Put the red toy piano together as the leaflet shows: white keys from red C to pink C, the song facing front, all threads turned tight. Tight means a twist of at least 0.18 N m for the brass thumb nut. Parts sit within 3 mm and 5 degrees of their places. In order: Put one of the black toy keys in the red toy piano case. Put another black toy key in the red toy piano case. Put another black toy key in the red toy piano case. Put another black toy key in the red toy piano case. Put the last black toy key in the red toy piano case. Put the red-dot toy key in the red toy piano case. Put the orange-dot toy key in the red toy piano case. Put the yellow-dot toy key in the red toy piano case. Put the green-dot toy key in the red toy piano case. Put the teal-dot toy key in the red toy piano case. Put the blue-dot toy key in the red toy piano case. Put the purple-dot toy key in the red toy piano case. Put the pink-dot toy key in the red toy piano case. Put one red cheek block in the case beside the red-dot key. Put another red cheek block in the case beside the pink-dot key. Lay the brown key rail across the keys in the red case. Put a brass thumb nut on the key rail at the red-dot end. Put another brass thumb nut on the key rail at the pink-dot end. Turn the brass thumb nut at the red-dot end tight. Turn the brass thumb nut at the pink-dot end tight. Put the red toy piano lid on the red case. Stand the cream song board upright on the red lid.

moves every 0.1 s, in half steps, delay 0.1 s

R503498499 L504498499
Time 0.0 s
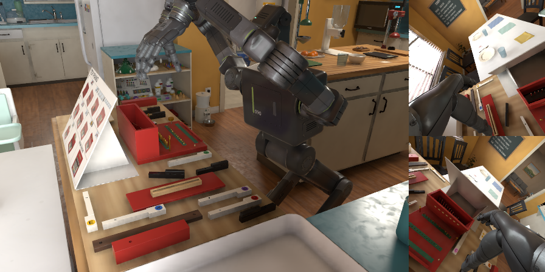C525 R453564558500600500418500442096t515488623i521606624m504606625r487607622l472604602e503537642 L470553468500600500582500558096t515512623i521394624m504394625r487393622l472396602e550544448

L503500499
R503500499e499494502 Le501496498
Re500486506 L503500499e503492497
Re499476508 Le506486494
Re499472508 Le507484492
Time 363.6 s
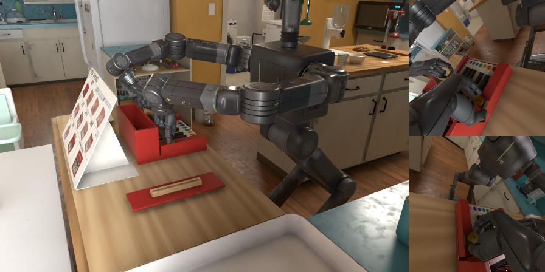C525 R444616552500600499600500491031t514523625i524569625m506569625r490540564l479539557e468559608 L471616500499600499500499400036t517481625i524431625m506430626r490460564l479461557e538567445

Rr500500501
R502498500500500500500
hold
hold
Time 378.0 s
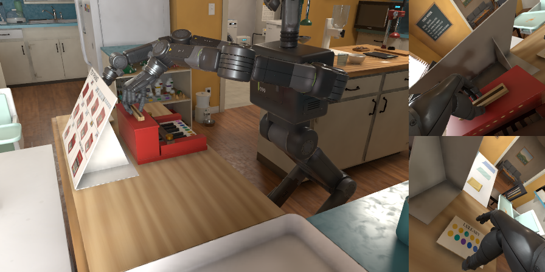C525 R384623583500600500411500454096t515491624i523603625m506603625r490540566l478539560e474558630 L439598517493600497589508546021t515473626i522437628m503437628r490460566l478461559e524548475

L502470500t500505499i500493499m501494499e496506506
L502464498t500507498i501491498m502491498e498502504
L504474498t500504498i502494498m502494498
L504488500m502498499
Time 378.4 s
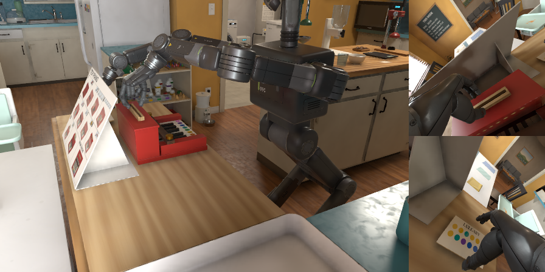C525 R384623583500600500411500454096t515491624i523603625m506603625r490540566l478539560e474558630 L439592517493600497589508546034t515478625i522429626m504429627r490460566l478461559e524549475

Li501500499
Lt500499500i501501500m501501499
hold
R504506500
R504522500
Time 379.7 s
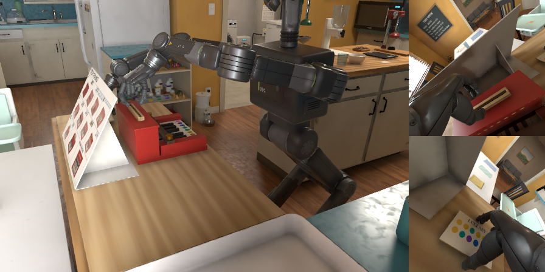C525 R384631584500600500411500454096t515491624i523603625m506603625r490540566l478539560e473561629 L439592517493600497589508546034t515478624i524429626m506429625r490460566l478461559e524548476

hold
Rt501506500i500504499m499495500
Rt500509500m499492500
Rt501512500i500503499m499488499
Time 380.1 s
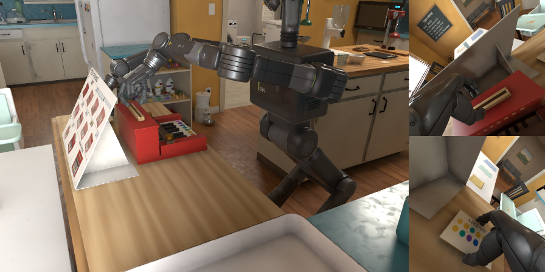C525 R384631584500600500411500454085t518500624i521604625m504596625r490540566l478539560e473561629 L439592517493600497589508546034t515478624i524429626m506429625r490460566l478461559e524548476

Rt500515499i500499500m500485498
Rt500517499m501483498
Rt499518499i500497500m502481498
Rt497518500i500495501m503481499
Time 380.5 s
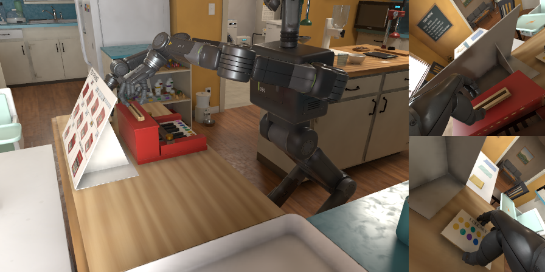C525 R384631584500600500411500454082t520503624i521604625m503596625r490540566l478539560e473561629 L439592517493600497589508546034t515478624i524429626m506429625r490460566l478461559e524548476

hold
hold
R502474504 Lt500499500i500501500m500501500
R507446512 Lt501489498i499506499m500505499r500500499
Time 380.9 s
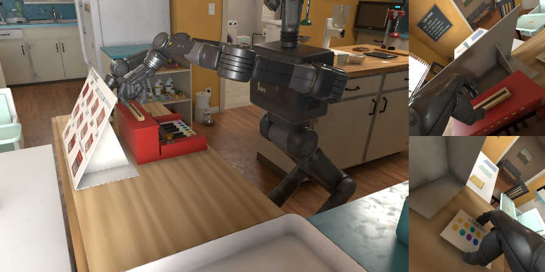C525 R384631584500600500411500454080t519502624i521599626m505596625r490540566l478539560e473561629 L439592517493600497589508546034t515478624i524429626m506429625r490460566l478461559e524548476

R521416519 Lt500498500i500503500m500502500r499500500
R541404520500502502500 Lt501493498i500504499m500503499
R563406517496502510500 Lt502480494i499511497m500510497r500500498l501500498
R582422508491500518500 Lt500498500i500502500m500501500r501500500l501500500
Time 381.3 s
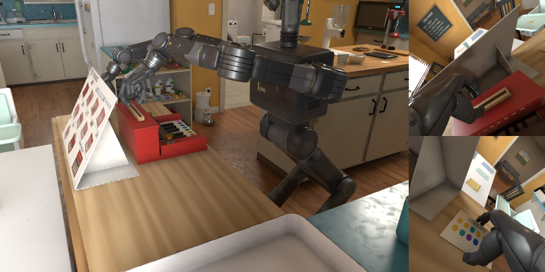C525 R389615587498600500411499455080t519502624i521599626m505596625r490540566l478539560e477556636 L439592517493600497589508546022t516470623i524434625m506433624r490460566l478461559e524548476

R590444496483498533500 Lt500491498i499505499m500505499r500500498l500500499
R589460486478498545500 Lt499513504i501494502m500495503r500500501l500500501
R583474476474498547500 Li501495501
R577480472474498547500 Lm500496501
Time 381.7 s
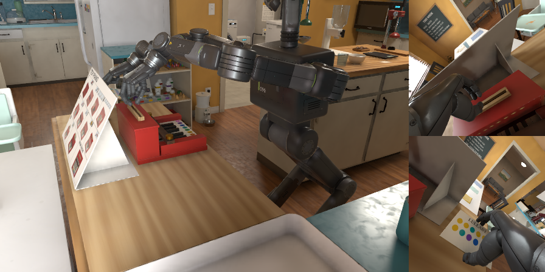C525 R405604586473596488415471456080t519502624i521599626m505596625r490540566l478539560e492558656 L439592517493600497589508546016t516467623i523436625m506435625r490460565l479461559e524548476

R567486471478500543500
R561488471480500539500
R557488471482498537500
R555490469482498537500
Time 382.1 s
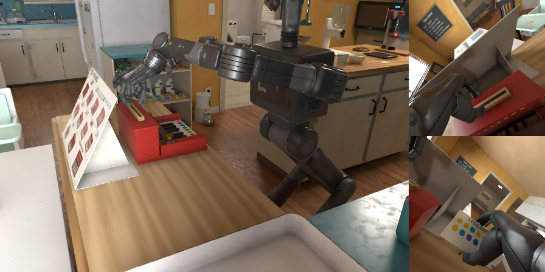C525 R417601580448581474428441463080t519502624i521599626m505596625r490540566l478539560e503568666 L439592517493600497589508546026t515473625i524433625m506433625r490460566l479461559e524548476

R555492467482498537500
R556490463480498537500
R562490455478500541500
R571488441476498549500e450502464
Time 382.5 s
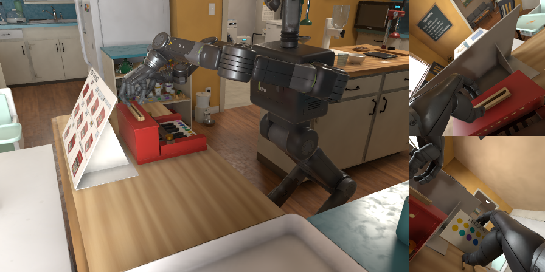C525 R427599574429561464446421471080t519502624i521599626m505596625r490540566l478539560e506570668 L439592517493600497589508546026t515474625i524433625m506433625r490460566l479461559e524548476

R581488426472498553500e421514442
R582488418472498551500e402528414
R582488412472498549500e395540391
R580488406476498545500e407558382
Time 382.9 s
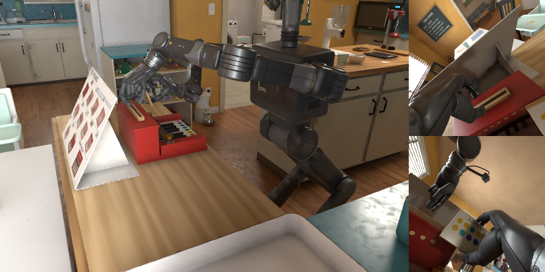C525 R442596559414526455477403487081t519502624i521599626m505596625r490540566l478539560e492572657 L439592517492600497589508546026t515474625i524433625m506433625r490460566l479461559e524548476

R574488405482500535500e429570385 L504482498
R570484403489500525500e451572392 L504458498
R566480401495502514500e463564396 L508426496
R561478399498500506500e475562399 L510406492
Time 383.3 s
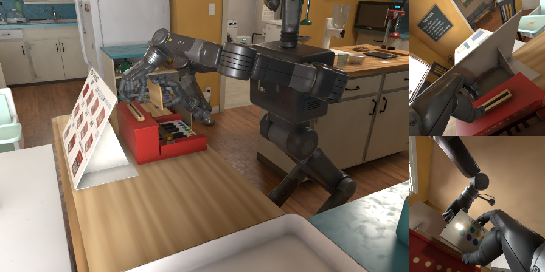C525 R457593539412501453499400499081t519502624i521599626m505596625r490540566l478539560e477585634 L439587517493600497589508546026t515474625i524433625m506433625r490460566l479461559e524547476

R555476395e485560401 L513394483502500500500
R551476392e497564396 L517392473504500500500
R543474392e499548390 L520394461508500502500
R539472392e501528384 L526400451510500502500
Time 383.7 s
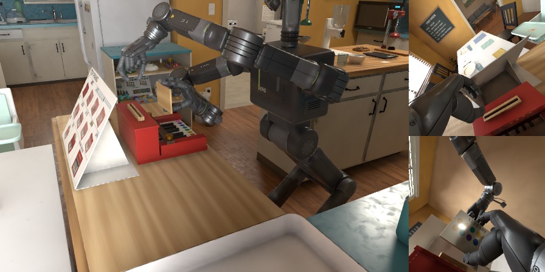C525 R467588518412500453500400499081t519502624i521599626m505596625r490540566l478539560e473598612 L441566513493600499589507546026t515474625i524433625m506433625r490460566l479461559e527538476

R531468388e501510382 L527406437512500503500e534460460
R523464387e507500386 L531414427512500503500e538464454
R507462390e509490397 L530426419514500503500
R491458392e510480409 L528434413514500501500
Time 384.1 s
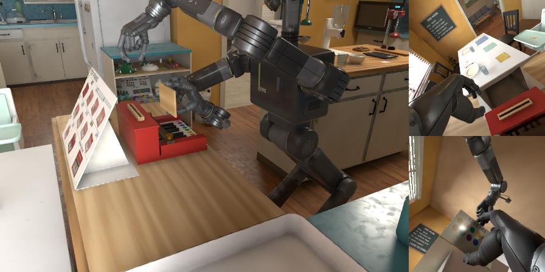C525 R472582496411500454501400499081t519502624i521599626m505596625r490540566l478539560e474602589 L446548500491599508588505546026t515474625i524433625m506433625r490460566l479461559e534530469

R464452408e505470432 L522444403516500503500
R435450427e496464460 L517456397516500503500
R410452462e486460497 L509482399514500503500
R398460495e479462527 L500514410512500501500
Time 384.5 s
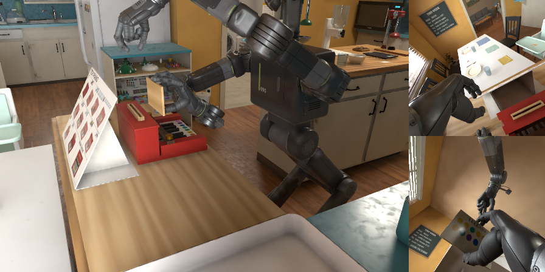C525 R463573478411500454501400499081t519502624i521599626m505596625r490540566l478539560e475597574 L450538481488598518588502547026t515474625i524433625m506433625r490460566l479461559e541528458

R405468520e480468541 L493538440
R423478528e484478541 L491548478
R457486522 L496536502
R483494515 L500516506500500500500
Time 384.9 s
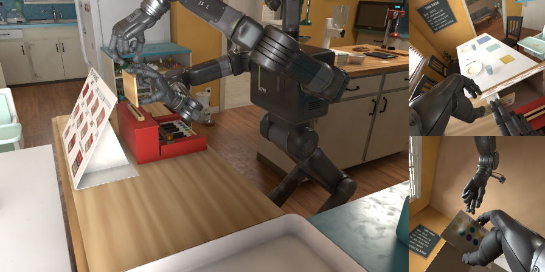C525 R446568480412500453500400499081t519502624i521599626m505596625r490540566l478539560e471590580 L448546471488597523588500547026t515474625i524433625m506433625r490460566l479461559e544534450

hold
hold
R502498500
hold
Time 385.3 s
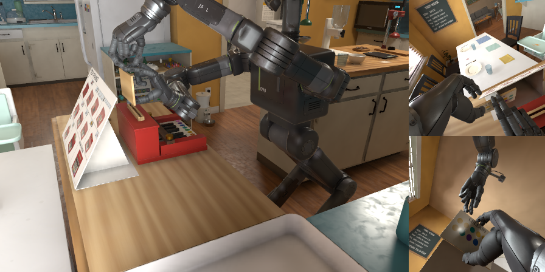C525 R445568481412500453501400499081t519502624i521599626m505596625r490540566l478539560e471590582 L448547471488597523588500547026t515474625i524433625m506433625r490460566l479461559e544535449

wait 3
L502498502
hold
hold
L498512506496500498500
L494526510494502496500
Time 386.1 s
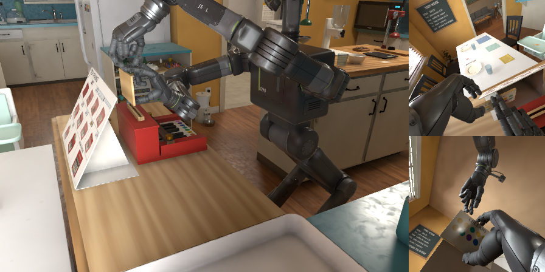C525 R445568481412500453501400499081t519502624i521599626m505596625r490540566l478539560e471590582 L448547471488597523588500547026t515474625i524433625m506433625r490460566l479461559e544535449

L495536512
L496536510496500498500
L498534508
L498530508500500500500
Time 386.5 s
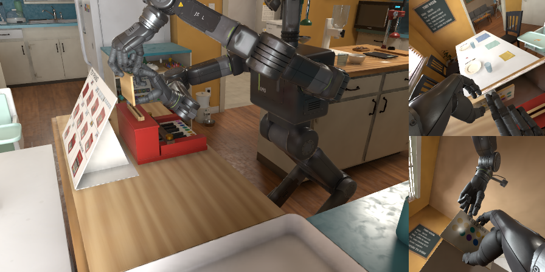C525 R444568481412500453500400499081t519502624i521599626m505596625r490540566l478539560e471590582 L447554473491598519589499546026t515474625i524433625m506433625r490460566l479461559e542538449

L500518506
hold
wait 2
Lt500493499i500504500m500504500
R502498502
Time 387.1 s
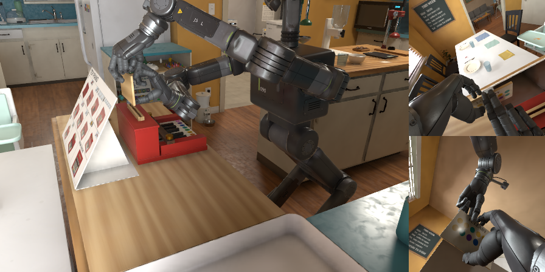C525 R445568481412500453501400499081t519502624i521599626m505596625r490540566l478539560e471590582 L446558474490598520589499546026t515474625i524433625m506433625r490460566l479461559e542540448

Lt500494500i500504500m500504500
Lt500497500i500505500m500504500
Lt500497500m500504500
Lt500496500i500505500m500504500
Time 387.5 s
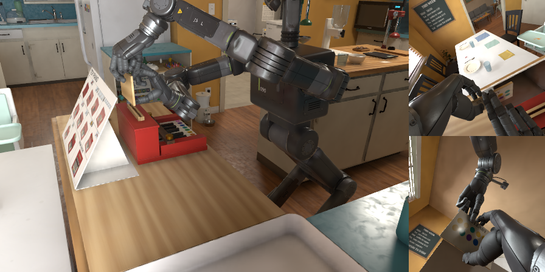C525 R445568481412500453501400499081t519502624i521599626m505596625r490540566l478539560e471590582 L446558474491598520589499546014t515467624i524438625m506438625r490460566l479461559e542540448

Li500505500m500504500
Lt499496500i500505500m500504500
Lt499496500i500505500m500505500
Lt499500500i499500500m500505500
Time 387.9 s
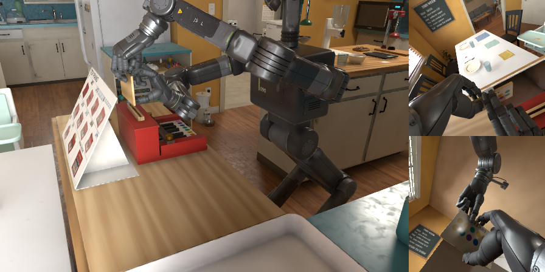C525 R445568481412500453501400499081t519502624i521599626m505596625r490540566l478539560e471590582 L446558474491598520589499546005t515463625i524444626m506443625r490460566l479461559e542540448

R502496502 Lt500497499i499502499m500501500
Lt501490496i499505498m500502498r500500499l500500499
Lt502484494i499508497m500504497r500500497l500500497
Lt502483494i498508497m499506496
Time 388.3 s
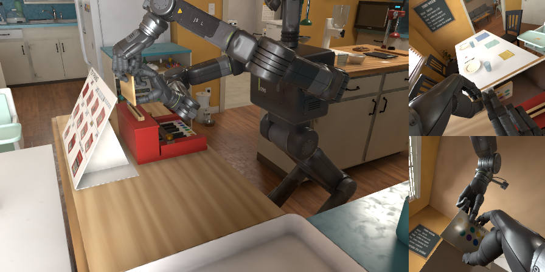C525 R445568481412500453501400499081t519502624i521599626m505596625r490540566l478539560e471590582 L446558474491598520589499546003t515462624i524445626m506445625r490460566l479461559e542540448

Lt501485495m499507497r500500497l501499497
Li498508497m499507497r500500497l501499498
Ll501499498
Lr500500497l500500498
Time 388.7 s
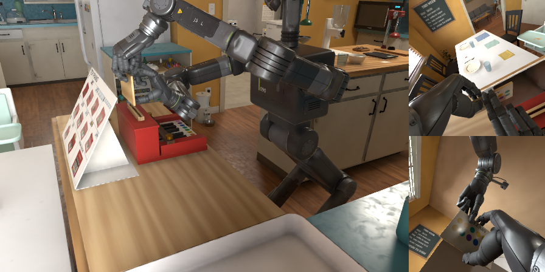C525 R445568481412500453501400499081t519502624i521599626m505596625r490540566l478539560e471590582 L446558474490598520589499546001t515461624i524445625m506445625r490460562l479460555e542540448

hold
Rt497502500i500497500m499497500 Lr500499497l500500498
Rt499501500i500499500m500499500
Rt501500500i500501500m500501500
Rt501500500i500503500 Lr499499499l500499499
Rt500499500i500503500m500501500
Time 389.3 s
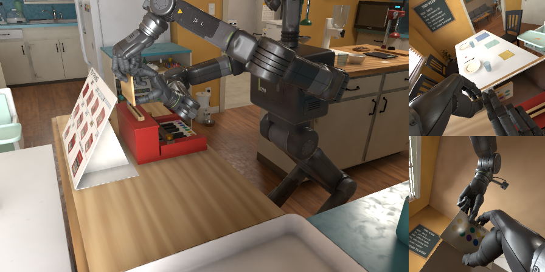C525 R445568481412500453501400499083t518500624i521599626m505597625r490540566l478539560e471590582 L446558474490598520589499546001t515461624i524445625m506445625r490459557l479460552e542540448

Rt500498500i500503500m500502500
Rt499494500i500504499m500505500 Lr500499499
Rt498490499i501503499m501508500
Rt497492499i502502499m501505500
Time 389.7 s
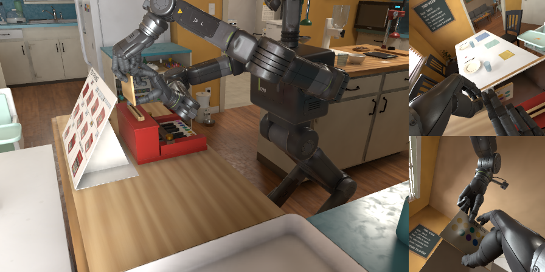C525 R445568481412500453501400499090t518496624i522603625m505599625r490540566l478539560e471590582 L446558474491598520589499546001t515461624i524445625m506445625r490458557l478459551e542540448

Rt498496500
Ri501503499
Rt499501500i501503499
hold
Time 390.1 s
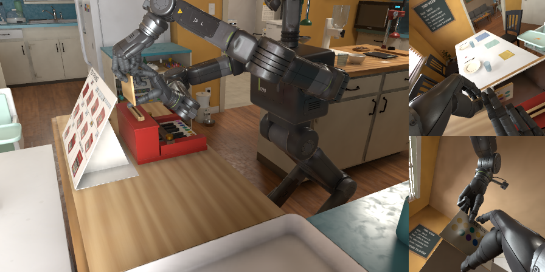C525 R445568481412500453501400499096t516488623i523602626m506604625r490540566l478539560e471590582 L446558474491598520589499546001t515461624i524445625m506445625r490458556l478459551e542540448

hold
hold
hold
R504498502
R510498506
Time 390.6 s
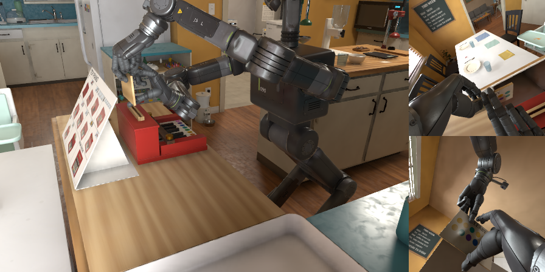C525 R445568481412500453501400499096t515489623i524602625m506604625r490540566l478539560e471590582 L446558474491598520589499546001t515461624i524445625m506445625r490458556l478459551e542540448

R521498511
R531498517
R541498522
R553498530e500504510
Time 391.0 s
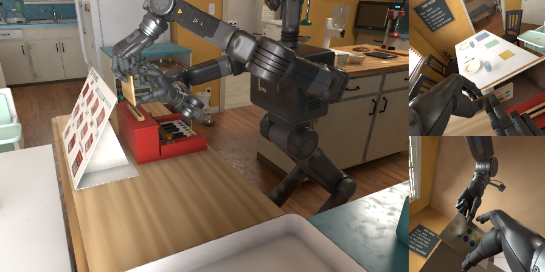C525 R449568484412500453501400499096t515489623i524602625m506604625r490540566l478539560e471591583 L446558474491598520589499546001t515461624i524445625m506445625r490458556l478459551e542540448

R557498531500500498500e499502512
R537496526505494488500
R513498521515488475500
R497508530522482465500
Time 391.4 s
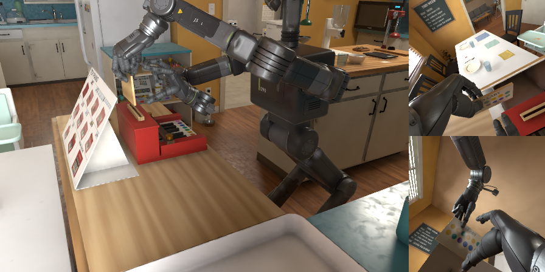C525 R458568489413506451495400497096t515489623i524603625m506604625r490540566l478539560e470592586 L446558474491598520589499546001t515461624i524445625m506445625r490458556l478459551e542540448

R494524542528478459500e488474583 L502498504
R495534556530476457500e492466598 L503500520500500502500
R499540564534476456500e499458608 L502506542500500506500
R503542568536476458500e507452614 L503526568498500510500
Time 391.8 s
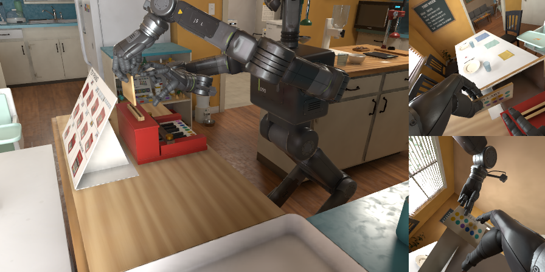C525 R457575498428540443469408474096t515489623i524603625m506604625r490540566l478539560e468587601 L446558476490597520589500546001t515461624i524445625m506445625r490458556l478459551e542540448

R507542572538476458500 L504550588499502516500
R509540576540476460500 L502560598499502518500
R516538579540476462500 L503556602501502520500e484522509
R520536581542476462500 L501544604501502524500e481514519
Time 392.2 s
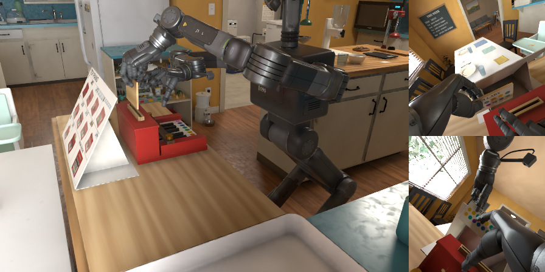C525 R459585513452571449453430446096t515489623i524603625m506604625r490540566l478539560e471577624 L446568493479596519589510545001t515461624i524445625m506445625r490458556l478459551e540544448

R524532583544476464500 L501536602501502524500e475514527
R528528581546476466500 L500528578501502520500
R530522581547476468500 L500516552503502514500
R535524574549476470500 L503512522502500506500
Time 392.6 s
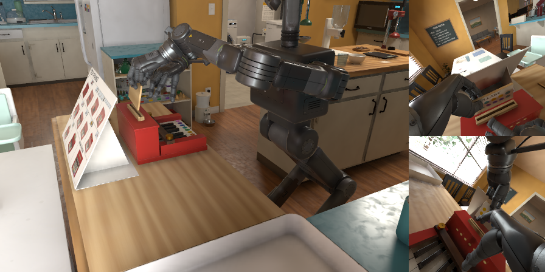C525 R464592531479593469451462421096t515489623i524603625m506604625r490540566l478539560e480565642 L445575512465592520587523544001t515461624i524445625m506445625r490458556l478459551e535547453

R535520566547478474500 L502502506
R530522551541480480500
R522522535529486485500
R513514515516492491500
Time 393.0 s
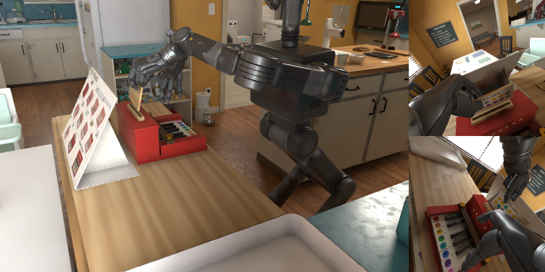C525 R470597544497600495460495408096t515489623i524603625m506604625r490540566l478539560e483561646 L445576514464591520586524545001t515461624i524445625m506445625r490458556l478459551e534548454

hold
hold
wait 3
R502498496 L504498496
hold
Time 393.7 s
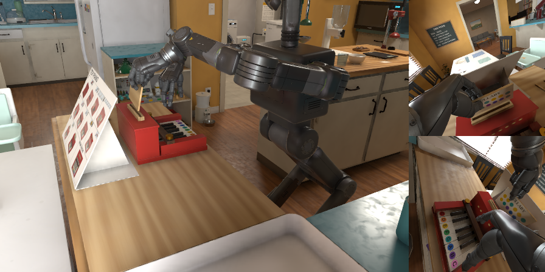C525 R471598545500600499462500407096t515489623i524603625m506604625r490540566l478539560e482561646 L445576514464591520586524544001t515461624i524445625m506445625r490458556l478459551e534548454

hold
hold
L504500498500498504500m500508496r500499499
L506504496500498506500
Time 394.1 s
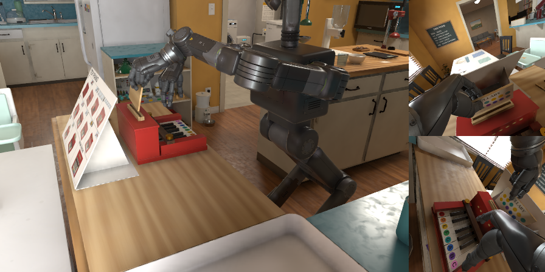C525 R471598545500600499462500407096t515489623i524603625m506604625r490540566l478539560e482561645 L445576514464591520586524544001t515461624i524445625m506445625r490458556l478459551e534548454

L506508496502498506500
L504506496502498504500
L504506498
L504508500
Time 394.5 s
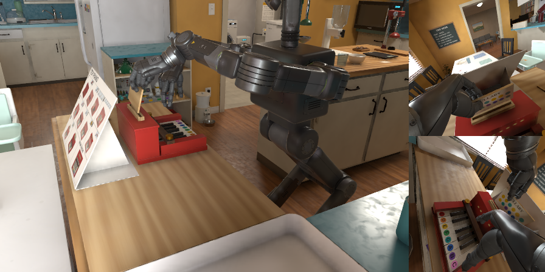C525 R471598545500600499462500407096t515489623i524603625m506604625r490540566l478539560e482561645 L445578513461590520585527546001t515461624i524445625m507445625r490457556l478459551e535549453

L504510500
L502510500
L502506498500500502500
L504504500
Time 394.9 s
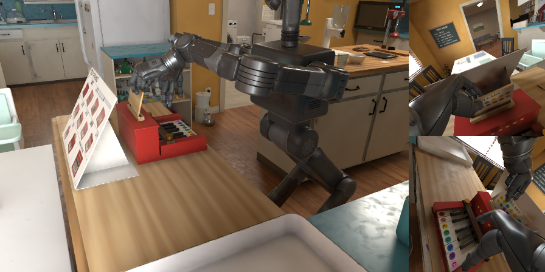C525 R471598545500600499462499407096t515489623i524603625m506604625r490540566l478539560e482561645 L445580513461590520585527546001t515461624i524445625m507445625r490457556l478459551e535551452

L508502502
L510500502e500492502
L510500502502500498500
L508498500502500496500
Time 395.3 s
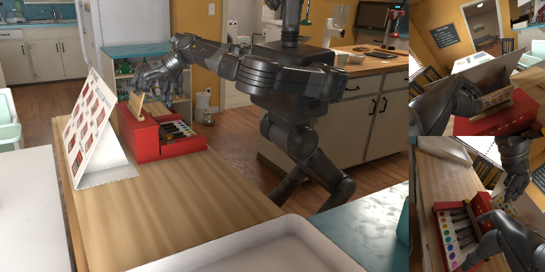C525 R471599545500600499462499407096t515489623i524603625m506604625r490540566l478539560e482561645 L446581513460589520584527546001t515461624i524445625m507445625r490457556l478459551e535551452

L502496496504500492500
L498496490506500490500
L497498488505500488500
L497498486504500490500
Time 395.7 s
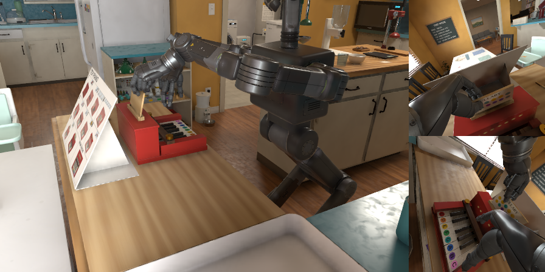C525 R471598545500600499462499407096t515489623i524603625m506604625r490540566l478539560e482562645 L446581513466591523586521547001t515461624i524446625m507445625r490457556l478459551e535550452

L497498486504500490500
L499498486502500490500
L498500490502498492500
L496502494500500492500
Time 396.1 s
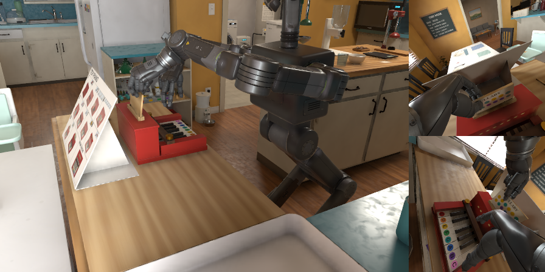C525 R471598545500600499462499407096t515489623i524603625m506604625r490540566l478539560e482562645 L445581510473593524587513547001t515461624i524446625m507445625r490457556l478459551e535550452

L494504496498500490500
L494504498498500490500
L494504500498498490500
L492504502500500490500
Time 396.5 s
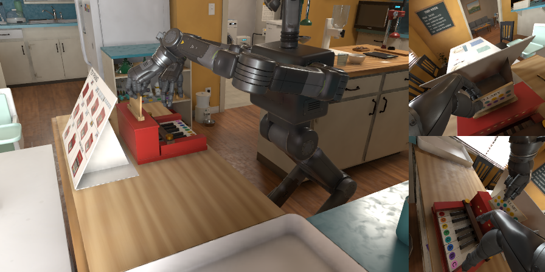C525 R471598545500600499462499408096t515489623i524603625m506604625r490540566l478539560e482562645 L443583510479595524588508547001t515461624i524446625m507445625r490457556l478459551e533550455

L492506502500500492500
L494506502500500494500
hold
hold
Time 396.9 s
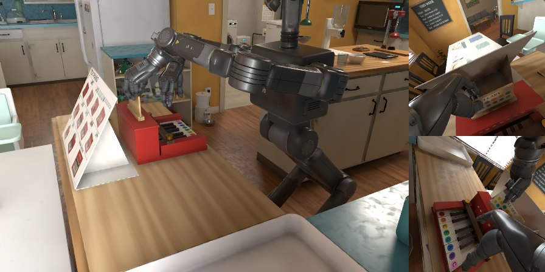C525 R471598545500600499462499408096t515489623i524603625m506604625r490540566l478539560e482562645 L442584511484596523588503548001t515461624i524446625m507445625r490457556l478459551e531550458

hold
R508478502 Lt501489496i499505498m499506497
R516454505 Lt500496499i500502499m500502499
R531426511e508470502 Lt500501500i500499500m500499500
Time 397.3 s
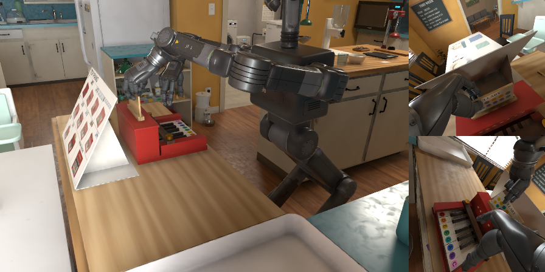C525 R472596545500600499462499407096t515489623i524603625m506604625r490540566l478539560e482561645 L442584511484596523588503548002t515462624i524445625m507445625r490457556l478459551e531550458

R543410516502500502500e508464504 Lt500501500i500499500
R547400520e510458504 Lt500501500i500498500m500498500
R547400520 L504498500t500502500i500497500m500497500
R543396520 L504486498t500505500i500494500m500494500r500501501l500501501
